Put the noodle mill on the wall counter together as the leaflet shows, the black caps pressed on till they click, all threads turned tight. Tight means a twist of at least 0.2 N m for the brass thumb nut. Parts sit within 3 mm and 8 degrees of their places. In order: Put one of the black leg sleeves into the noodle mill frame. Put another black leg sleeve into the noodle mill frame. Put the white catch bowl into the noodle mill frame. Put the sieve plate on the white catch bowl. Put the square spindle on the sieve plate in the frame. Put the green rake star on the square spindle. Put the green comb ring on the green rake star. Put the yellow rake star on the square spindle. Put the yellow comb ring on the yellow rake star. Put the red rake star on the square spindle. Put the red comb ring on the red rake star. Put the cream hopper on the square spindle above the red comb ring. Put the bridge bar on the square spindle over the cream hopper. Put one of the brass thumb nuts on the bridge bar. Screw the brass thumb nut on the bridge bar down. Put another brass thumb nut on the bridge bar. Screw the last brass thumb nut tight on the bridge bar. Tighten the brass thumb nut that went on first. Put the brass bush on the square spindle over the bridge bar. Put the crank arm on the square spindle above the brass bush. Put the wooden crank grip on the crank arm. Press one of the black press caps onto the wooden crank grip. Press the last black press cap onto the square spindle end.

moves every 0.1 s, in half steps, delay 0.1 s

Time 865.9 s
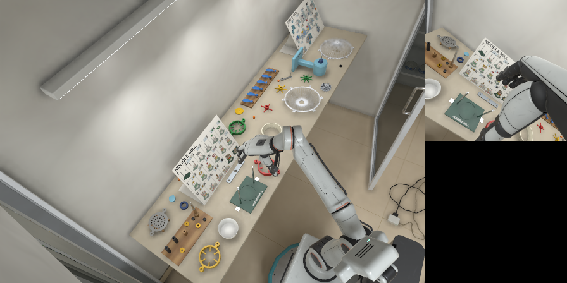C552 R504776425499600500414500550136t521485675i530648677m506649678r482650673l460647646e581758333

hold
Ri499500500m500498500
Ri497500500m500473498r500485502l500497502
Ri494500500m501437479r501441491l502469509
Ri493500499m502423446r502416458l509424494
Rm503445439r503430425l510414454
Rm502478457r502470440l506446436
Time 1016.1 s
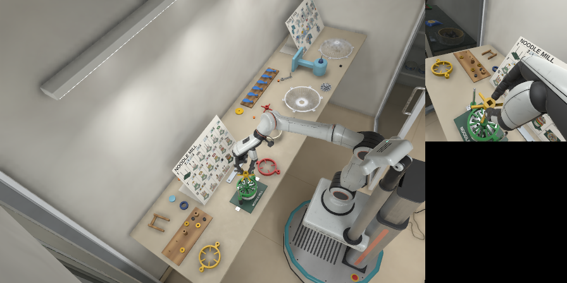C552 R490818445497592461400497499009t522544677i522587678m509562593r486560583l470558575e615756426

R501518501
R501514501
hold
R503506500t500506498i500494498m500501499
Rt500507498i501493498m500501498r499501498l500501499
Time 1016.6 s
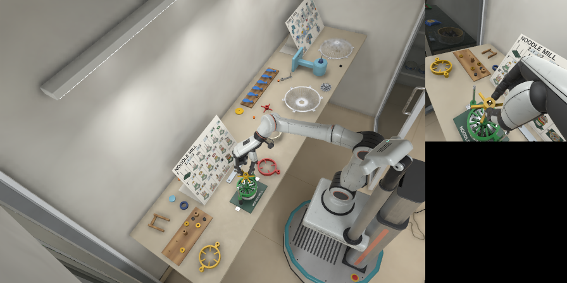C552 R490821445497592461400496499009t522545677i522587678m509562594r486560583l470558575e614756427

Rt500508498i501492498m500501497r499501497l500501498
Rt500510497i501491497l500501498
Rt500511497i501490497m500500498r500501498
R501502499m500500498l500500499
R501502501
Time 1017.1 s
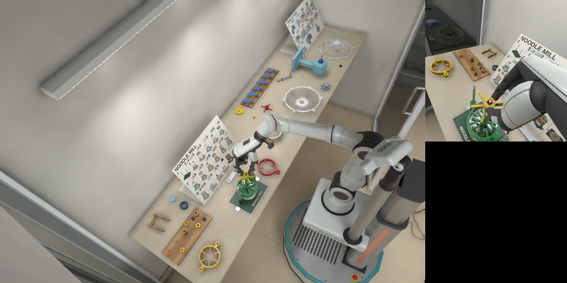C552 R490821445497592461400496499008t522545676i522586678m509564590r485561580l469559573e614756426

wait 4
R500502500
hold
R501502499
hold
R503502497
hold
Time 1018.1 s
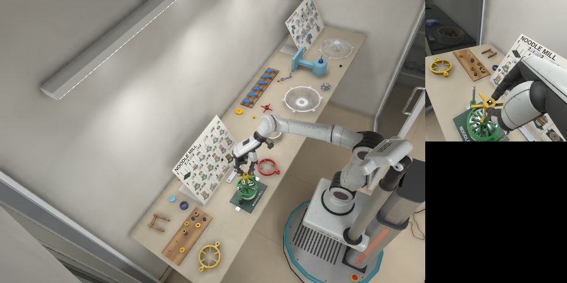C552 R489821445497592461400496499008t522545676i522586678m509564589r486561580l468559573e614756427

hold
R504502501
hold
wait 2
R503502503
hold
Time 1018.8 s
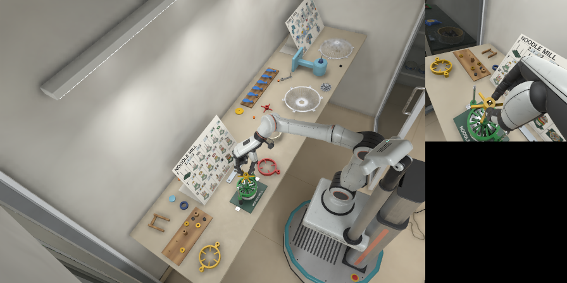C552 R490821445497592461400496499008t522545676i522586678m509564589r486561580l468559573e615756426

R500502500
hold
R500504500
R503506500
hold
hold
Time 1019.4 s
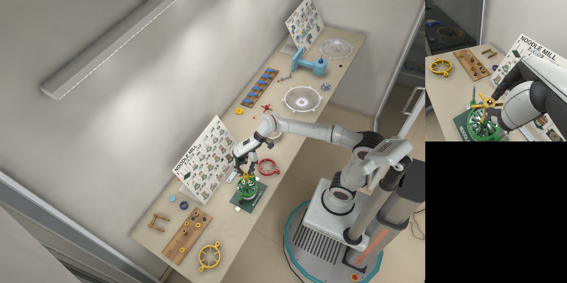C552 R490821445497592461400496499008t522545676i522586678m509564589r486561580l468559573e614756426

hold
R503498500
R503492500
R500492500t501509498i501492498r500500499
R500494500t501505499i501495499
Rt501504499i501496499m500500502r500500501l501500501
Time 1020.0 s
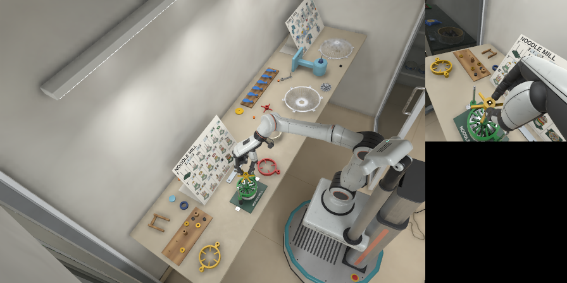C552 R490821445497592461400497499008t522545676i522587678m509564589r486561580l468559573e615756426

Rm500500503r500499502l501499502
R501498501500498500500r500499503
R499500501499494501500m500500502l501499502
R497500503499492501500
R497502503497490500500
R497504503497490500500
